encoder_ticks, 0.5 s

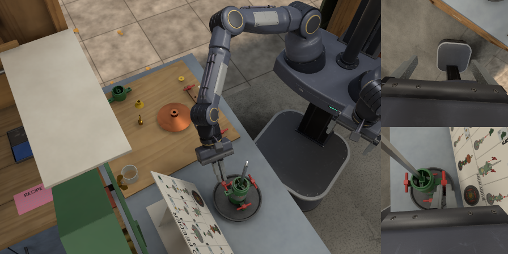R joints 18 63 35 61 -20 44 -58, 690 -95 156, 30 57 -76, 88 -47 0, 6. L joints -20 15 -3 102 -20 70 25, 413 162 301, 0 0 -100, 0 -100 0, 110. Torso joints 585. Base. Camera 1156 147 1306, -41 -33 -85, -62 78 0
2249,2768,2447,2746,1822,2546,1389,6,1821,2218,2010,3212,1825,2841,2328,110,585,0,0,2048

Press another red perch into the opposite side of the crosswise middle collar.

2221,2803,2433,2721,1814,2530,1398,0,1821,2218,2010,3212,1825,2842,2328,110,585,0,0,2048
